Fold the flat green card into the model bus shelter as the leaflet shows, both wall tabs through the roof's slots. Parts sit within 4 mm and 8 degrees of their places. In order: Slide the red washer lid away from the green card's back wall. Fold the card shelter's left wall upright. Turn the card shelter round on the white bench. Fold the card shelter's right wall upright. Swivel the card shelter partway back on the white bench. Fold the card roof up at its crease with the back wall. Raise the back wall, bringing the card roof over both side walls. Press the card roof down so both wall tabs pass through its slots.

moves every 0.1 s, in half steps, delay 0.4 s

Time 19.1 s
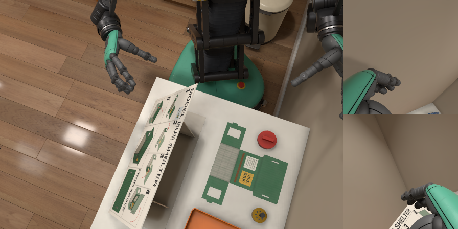C572 R473677340580527446459458419096t515488623i521606624m504606625r487607622l472604602e457707462 L570654310440528425423504563096t515512623i521394624m504394625r487393622l472396602e609712401

hold
E491502
E469505
E436511
E403517
E378521
E364523
E363524
E375522
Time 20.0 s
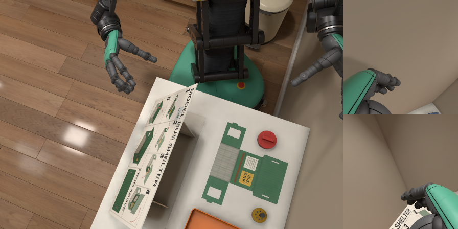C572 R473677340580526446459458419096t515488623i521606624m504606625r487607622l472604602e457707462 L570654310440528425423504563096t515512623i521394624m504394625r487393622l472396602e609712401

E400517
E435511
hold
hold
hold
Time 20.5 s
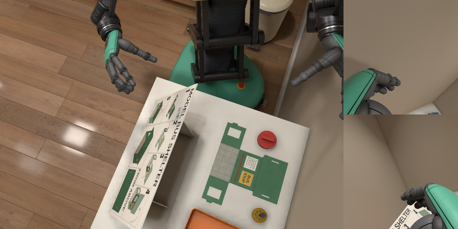C572 R473677340580527446459458419096t515488623i521606624m504606625r487607622l472604602e457707462 L570654310440528425423504563096t515512623i521394624m504394625r487393622l472396602e609712401

hold
hold
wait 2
E509499
E530497
E559494
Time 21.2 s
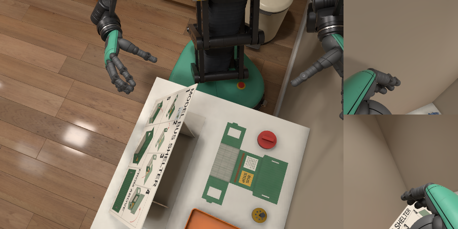C572 R473677340580526446459458419096t515488623i521606624m504606625r487607622l472604602e457707462 L570654310440528425423504563096t515512623i521394624m504394625r487393622l472396602e609712401

E590491
E618488
E640485
E654484
E660483
E658484
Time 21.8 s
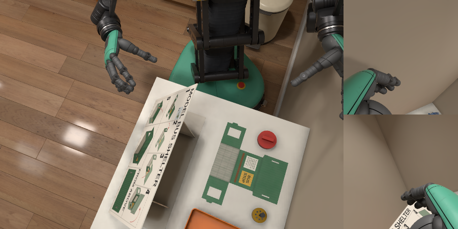C572 R473677340580526446459458419096t515488623i521606624m504606625r487607622l472604602e457707462 L570654310440528425423504563096t515512623i521394624m504394625r487393622l472396602e609712401

E646485
E627487
E600490
E567493
hold
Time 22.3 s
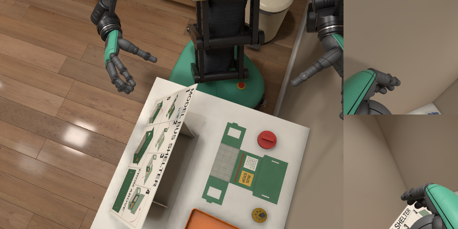C572 R473677340580526446459458419096t515488623i521606624m504606625r487607622l472604602e457707462 L570654310440528425423504563096t515512623i521394624m504394625r487393622l472396602e609712401

hold
hold
hold
hold
hold
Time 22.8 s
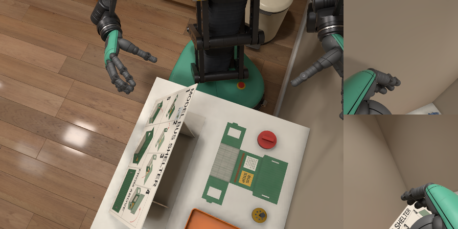C572 R473677340580526446459458419096t515488623i521606624m504606625r487607622l472604602e457707462 L570654310440528425423504563096t515512623i521394624m504394625r487393622l472396602e609712401

hold
B499498499
B497493497
B494485495
B491477492
B487470489
B485465487
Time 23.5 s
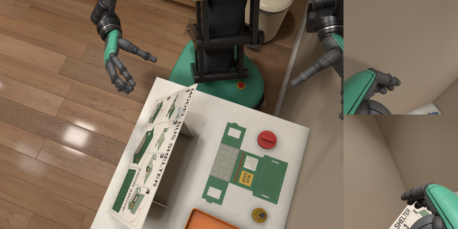C572 R472677340580527446459458419096t515488623i521606624m504606625r487607622l472604602e457707462 L570654310440528425423504564096t515512623i521394624m504394625r487393622l472396602e609712401

B483461485
B482460484
B482460485
B484461486
B485464486
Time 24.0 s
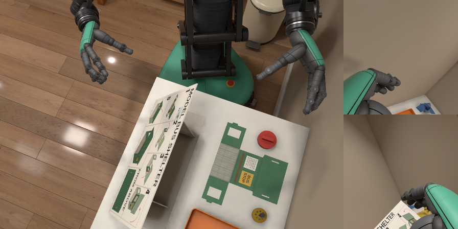C572 R453677348578527443456458421096t515488623i521606624m504606625r487607622l472604602e444707469 L549654314437528428425504566096t515512623i521394624m504394625r487393622l472396602e594712403

B487470488
B490476491
B493483494
B496491497
hold
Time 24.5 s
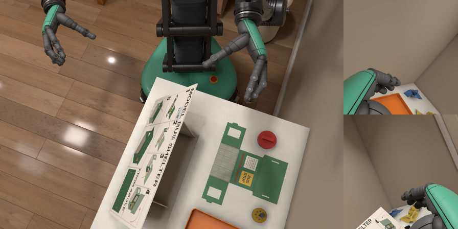C572 R426678361574526439451458423096t515488623i521606624m504606625r487607622l472604602e424707483 L520654322433528431429504571096t515512623i521394624m504394625r487393622l472396602e570712407

hold
hold
hold
hold
L497500501
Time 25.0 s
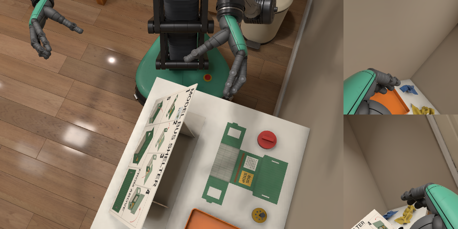C572 R418678364573526438450458424096t515488623i521606624m504606625r487607622l472604602e417707488 L512653324432528432430504572096t515512623i521394624m504394625r487393622l472396602e561712410

R500508500e511516491 L500508500e529498489
R503520499e522536486 L503522499e534508486
R503532497e525548483 L503534497e514528490
R501536498e522550484 L501536498e499540491
R498538499e520550486 L498536499e498544489
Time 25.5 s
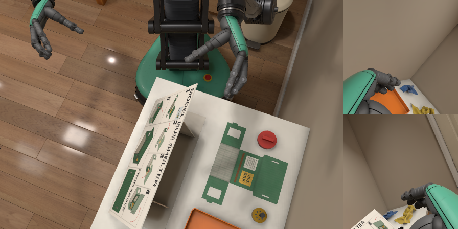C572 R419678364573526438450458424096t515488623i521606624m504606625r487607622l472604602e417707488 L512654324432528432430504572096t515512623i521394624m504394625r487393622l472396602e561712410

R497536501e517548487 L498534499500500500500e498542489
R499526502e515540488 L499528502e497534491
R502516501e514528490 L501516503e497522495
R501506503e511514491 L501504503e499508497
hold
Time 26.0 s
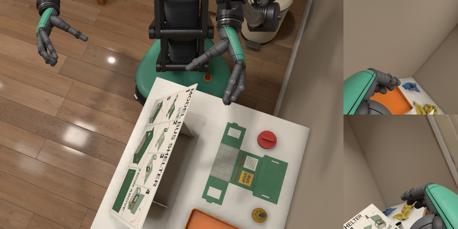C572 R419688364573527437450458424096t515488623i521606624m504606625r487607622l472604602e423719484 L512664324432529432430504572096t515512623i521394624m504394625r487393622l472396602e566720407

L499498502
R500500500
hold
hold
Rt518509502i501507497m500503500r500501500
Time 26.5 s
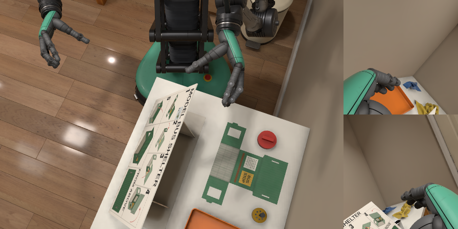C572 R419690364573527437450458424096t515488623i521606624m504606625r487607622l472604602e427726481 L512666324432528432430504572096t515512623i521394624m504394625r487393622l472396602e565725406

Rt548539497i502520490m500516497r499508497l499502499
Rt558569479i504529482m500529491r498521491l496506496
Rt536587459i505530476m500537482r497525486l492512490
Rt497577456m501529481r496526482l491514488
Rt480547472l492513487
Rt484520489i500503496m500505494r499506495l496505494
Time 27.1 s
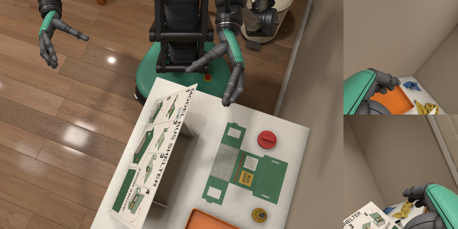C572 R419690364573527437450458424092t551510624i522618619m504617624r487612620l471606602e427725482 L512666324432528432430504572096t515512623i521394624m504394625r487393622l472396602e565725406

Rt491506498i501498502m500493507r500498501l498502497
Rt493494509i502492508m500452523r501471517l500492506
Rt487487515i503483513m500403505r505420511l506456515
Rt479481514i502477514m501402456r507403469l514424493
Rt478486509m502443439r505433443l516432458
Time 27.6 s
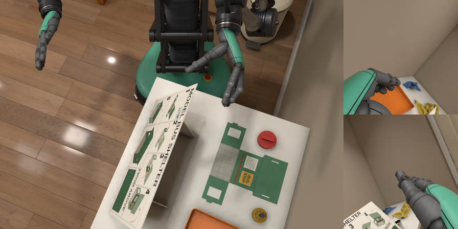C572 R419690364573527437450458424030t561600577i526639602m504652604r483641602l461619590e427725482 L512666324432528432430504572096t515512623i521394624m504394625r487393622l472396602e565725406

R500500500t481494502i500493503r502479450l516469450
Rt486494501i500498500m500500486l505496473
Rt490495499m500501496l500500492
Rt497492495i501501499r500500498l500500498
Rt499494498m500500499r500500498l500500498 Li499500500m500507500r500502500
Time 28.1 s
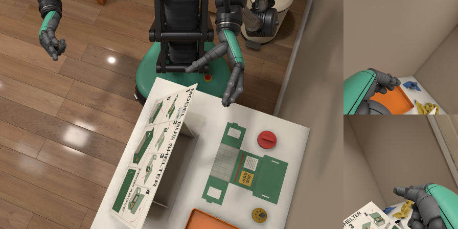C572 R419690364573527438450458424000t545585595i528611622m506539572r490537572l478537572e427725482 L512667324432528432430504572096t515512623i521394624m504394625r487393622l472396602e565725406

Rt499499500i501502498 Li497500500m500533494r500520501l501508504
Rt499498499i501503498l500501499 Li495500500m501555473r501551487l503537506
Ri501504498l500501499 Li495500500m502550457r502562457l507561486
Ri501504498 Lm502526462r502540448l506552460
Lm501507479r502514464l504525456
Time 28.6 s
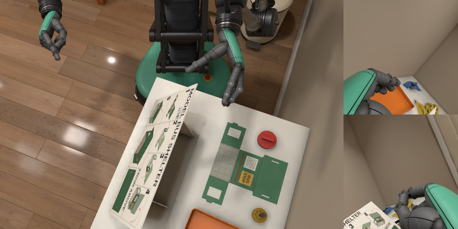C572 R419690364573527437450458424000t534580596i528607624m506540564r490538559l478537556e427725482 L512667324432528432430504572096t515512623i520394624m504399625r487395622l472396602e565725406

Lm500502492r501501487l500503475
Lm500501495l500500492
Lm500500496r500499496l500500495
hold
Lr500500498l500499497
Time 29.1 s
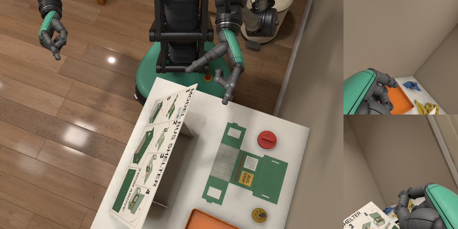C572 R419690364573527437450458424000t533578594i528606624m506540564r490538559l478538555e427725482 L512667324432528432430504572072t515512623i515395624m506456579r490460571l479462567e565725406

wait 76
R502502501499500502500 L500502500501500498500i500502501
R509518503496496513500e491490514 L503518497502506488500t500494502i500512502
R520534504493490527500e480478527 L504536495506512477500t500489501i500517499
R523540506490488535500e475474530 L506546494508514471500t500489501i500513497
R523542506489490534500e479476525 L506546494506514468500t500490499i500510489
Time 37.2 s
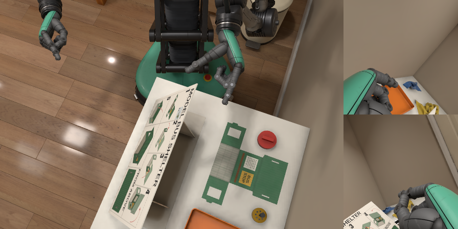C572 R419690364573527437450458424000t533578594i528606624m506540564r490538559l478538555e427725482 L512667324432528432430504572072t515512623i515395624m506456574r490460566l478461559e565725406

R523544508490490535500e493488515 L506550496508514469500t500491495i501511484
R521542507490488535500e495490509 L508548496508514471500t500489489i501511487
R523542506490488535500e490488509 L510548495508516471500t500488484i501509494
R523542506490490535500e497494508 L510550495508516471500t500490487i500503499
R523544508491490533500e508502503 L509550497508516471500t500491494
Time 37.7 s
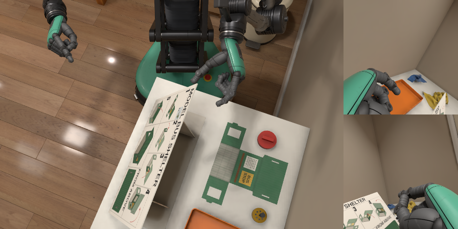C572 R423700365570539440468443425000t533578594i528606624m506540564r490538559l478538555e422721487 L513677323434545440439514578049t515500624i515414621m506456574r490460566l478461559e573723407

R525544506491488533500e510502501 L511550498507516473500t500496501i501507498m500500499r500500499l501500499
R527544507490488535500 L514552496509516473500t501498499i501502500m501500500l501500500
R531544508490488535500e497492508 L515552499510518472500t501498498i501502499m500501500
R533548509493486533500e492490510 L515552499509518473500t501490495i501507497m500500498r500499498l500500499
R535548510493486533500e497494508 L517554499509518473500t500499499i499500500m500500501r500499500l500500501
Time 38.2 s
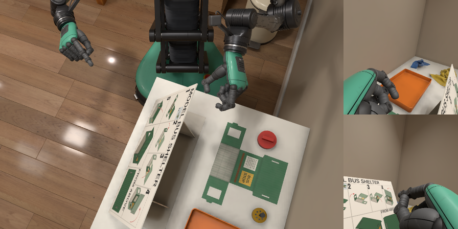C572 R429712367560555442496430429000t533578594i528606624m506540564r490538559l478538555e423719490 L516691322442567453457523587026t516482608i516426608m506456574r490460566l478461559e583720409

R547552512495484532500e502494507 L519556500509520473500t500501500i499497501m500500501r500500501
R561556512499484529500e500494506 L521556501509520473500
R571556514501482523500e494494504 L523554499508520475500
R578554514506482519500e477494499 L523558499508520475500
R585550512510484514500e473498491 L525558502508520475500
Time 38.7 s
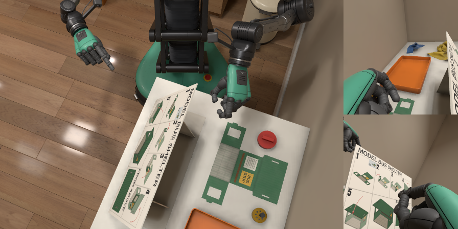C572 R437725369547568444527428436000t533578594i528606624m506540564r490538559l478538555e423718491 L521707322455583468478524594014t517474605i518434606m506457573r490459565l479461559e592716412

R588546509511486510500e487510483 L527558503508522475500
R591538499511490510500e507526473 L530558504510522476500
R593528487511492510500e529538463 L532558505510522476500
R594520477511496510500e551546454 L534560505510522478500
R595514469513500511500e548546445 L537562504510524478500
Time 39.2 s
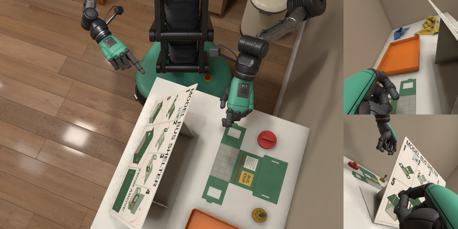C572 R457741373540578453551438440000t533578594i528606624m506540564r490538559l478538555e420717491 L528723323472594482502519598020t517478606i517429607m506457574r490460566l479461560e599711413

R595510462513504511500e538542432 L538564506511524479500
R587504462509504510500e532536431 L536556506508522482500
R554502476506502506500e520522454 L522536503506514489500
Re506508483
L500498500
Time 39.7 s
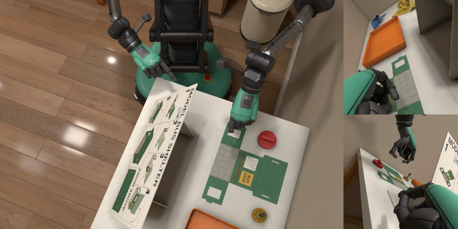C572 R482749369535587464560450437000t533578594i528606624m506540564r490538559l478538555e429727480 L537740325491599495526507596020t517478606i517429607m506457574r490460566l479461560e603707414

L499498502
hold
hold
hold
L500498500
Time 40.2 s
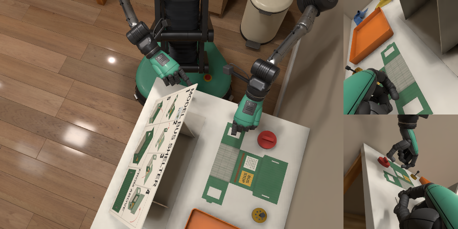C572 R494750364530590468561457434000t533578594i528606624m506540564r490538559l478538555e433732470 L543748326499600500537500593020t517478606i517429607m506457574r490460566l479461560e605706415

L500498500
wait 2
L518504491494500485500t500499500
L535508484489498469500t500500501
L540508482487498464500t500498500i500502500m500500499r500500499l500500499
L538508481486498466500i500501500m500499500r499500500
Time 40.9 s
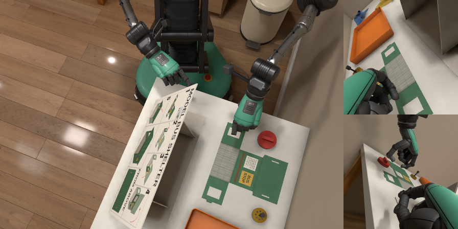C572 R494750364530590468561457434000t533578594i528606624m506540564r490538559l478538555e433732470 L543748326499600500537500593020t517478606i517429607m506457574r490460566l479461560e605706415

L541510480488496466500t500497499i500502499m500500499r500500499
L541510480489496465500t500499500i500501500m500500501r500500501
L540510482487498464500t500499500i500502500m500501500r500499500
L540510482486498466500i500501501m500500501r500500501l500500501
L540510482486498466500t500498500i500502500m500500499r500500499l500501500
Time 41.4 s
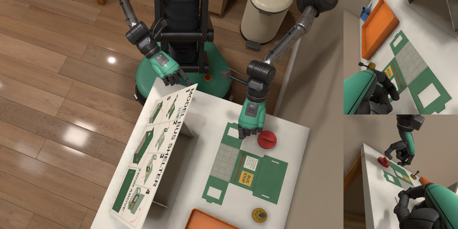C572 R494750364530590468561457434000t533578594i528606624m506540564r490538559l478538555e433732470 L552750321523597491536500593018t517476606i517430607m506456574r490460566l479461559e604705413

L537510483488498466500t501500500i500500501m500499500r500501500
L523506489492498478500r499500500
L508502496498500493500t500501500i500499500m500500501r500500501
L500500500l500499500
hold
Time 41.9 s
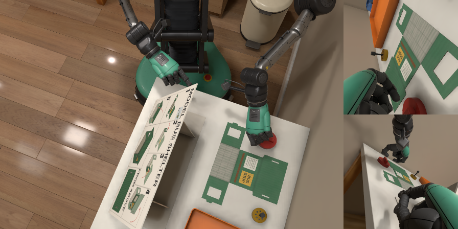C572 R494750364530590468561457434000t533578594i528606624m506540564r490538559l478538555e433732470 L564752316553583481533500594015t517474606i517432607m506457574r490460566l479461560e602706412

hold
hold
L505514497
L512526496
L515526494
L514518496
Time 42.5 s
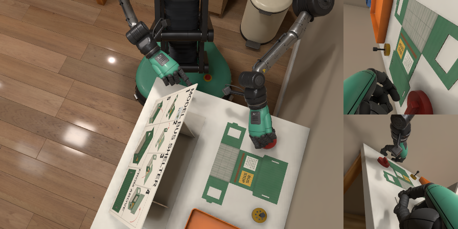C572 R494750364530590468561457434000t533578594i528606624m506540564r490538559l478538555e433732470 L568753314561577479532500595016t517475606i517431608m506456575r490460567l478461559e601707411

L509510499
hold
hold
Lt500498500i500503500
Lt500495500i500505500
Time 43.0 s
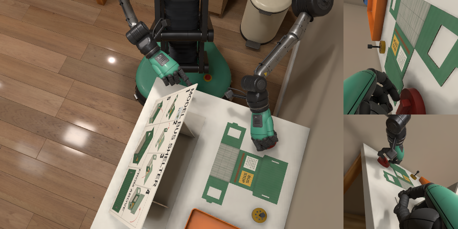C572 R494750364530590468561457434000t533578594i528606624m506540564r490538559l478538555e433732470 L570758313561577480533499595016t517475606i517431608m506456575r490460567l478461559e601708412

hold
Li501505500
Li501505500
Lt501499500i501505500
Lt500498500i500505500
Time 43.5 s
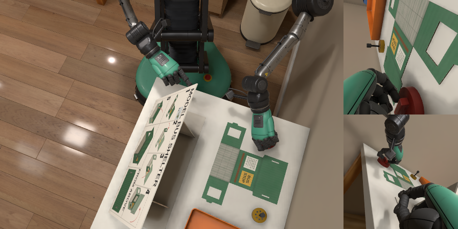C572 R494750364530590468561457434000t533578594i528606624m506540564r490538559l478538555e433732470 L571758313561577479533500595011t517472606i517435608m506457575r490460567l478461559e601708412

Lt500497500i500505500
Lt500496500i500505500
Lt501500500i500501500
Lt501499499i501502498m500500499r500500499
Lt500496497i501505496m500500497r500500497l501500498
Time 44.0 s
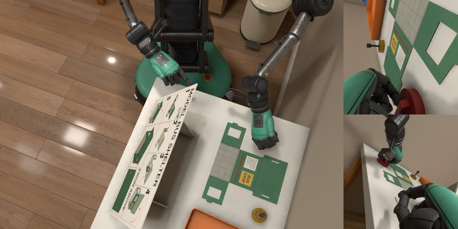C572 R494750364530590468561457434000t533578594i528606624m506540564r490538559l478538555e433732470 L571758313561577479533500595004t517468606i518442608m506457575r490460567l478461559e601708412

Lt500494497i501506496
L507498498i501505497m500500497r500500497l501499497
L516498497t500495498i501507497m500500497r500500497
L530498493m500500497r500500497l500500498
L539498492m500500497r500500497l500500498
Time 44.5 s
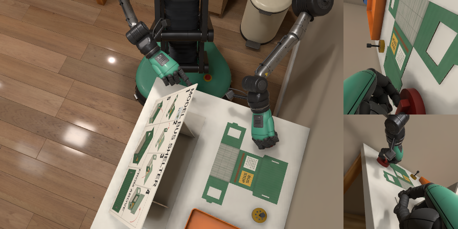C572 R494750364530590468561457434000t533578594i528606624m506540564r490538559l478538555e433732470 L571758313561577479533500595002t518466606i519443608m506456573r490460565l479461558e601708412

L534500493
L525500494t500496498i501505497m500500498l500500499
Lt500499499i500502499m500500501r500500501
L503500499t500501500i500499500l500500501
Lt500502500
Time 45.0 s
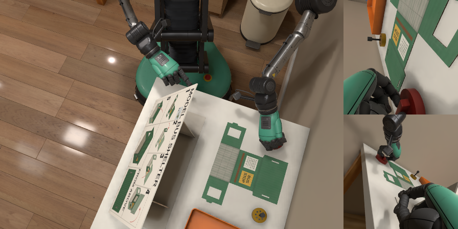C572 R494750364530590468561457434000t533578594i528606624m506540564r490538559l478538555e433732470 L578758311561577480532500595001t518466606i518443608m506456568r490460560l479460555e603706413

Lt500503500i500498500
Lt500503500i500498499
Lt500505500i499493500m500500501r500500501l500500501
Lt500506501i499491500m500500503r500500502l500500502
Lt499503500i499493500m500500504
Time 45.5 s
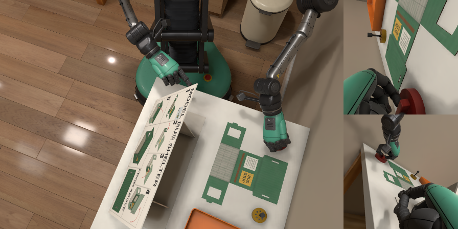C572 R494750364530590468561457434000t533578594i528606624m506540564r490538559l478538555e433732470 L580758311561577480532500595004t518468606i518442609m506456569r490460561l478460555e604705413

Lm500500504r500500502l500500502
L497496501t499501500i499498500r500500502
L487476506i500498500r500500502e506490496
L473456510499500502500t500502500r500500502l501501502
L459462516506500515500
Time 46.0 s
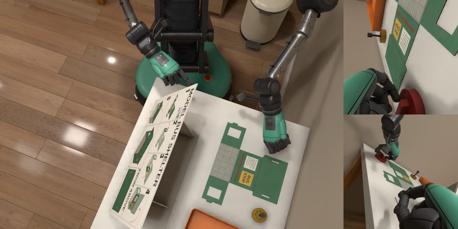C572 R494750364530590468561457434000t533578594i528606624m506540564r490538559l478538555e433732470 L580758311561577480532500595015t517474607i517433608m506457572r490460563l478460557e604705413

L448478523510502527500i500499500
L443486525512502534500
L442490527513502536500t500501500
L442494527513502536500
L443498525514502534500i500499500
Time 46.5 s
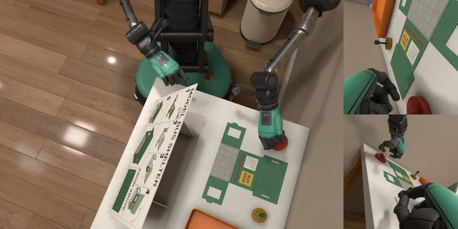C572 R494750364530590468561457434000t533578594i528606624m506540564r490538559l478538555e433732470 L573752313555582481533500594018t517476606i517430608m506456574r490460566l479461559e605703413

L443512525514500534500
L443524525511500535500t500501500
L442536527511502535500
L447538524512502534500
L466524514508502520500
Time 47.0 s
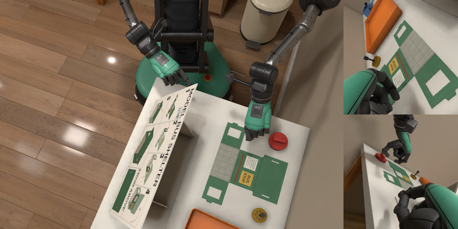C572 R494750364530590468561457434000t533578594i528606624m506540564r490538559l478538555e433732470 L556751321525596491535499594019t517477606i517429608m506456574r490460566l479461559e606704414

L488508504502500507500
hold
L502500501
hold
L503508499
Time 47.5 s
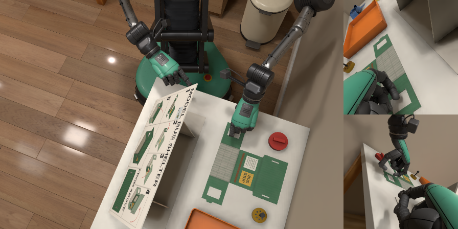C572 R494750364530590468561457434000t533578594i528606624m506540564r490538559l478538555e433732470 L542758327500600500536500593020t517478606i517429608m506456574r490460566l479461559e604708416

L503516499
L500520500
L500520500
L500518500
L500514500
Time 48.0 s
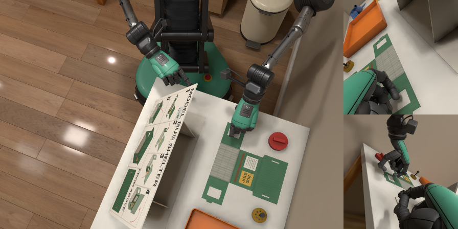C572 R494750364530590468561457434000t533578594i528606624m506540564r490538559l478538555e433732470 L543760327500600500535500594020t517478606i517429608m506456574r490460566l479461559e604708417

hold
hold
L502506501i499499500
L502508501t500497500i500502500
Lt500495500i500504501
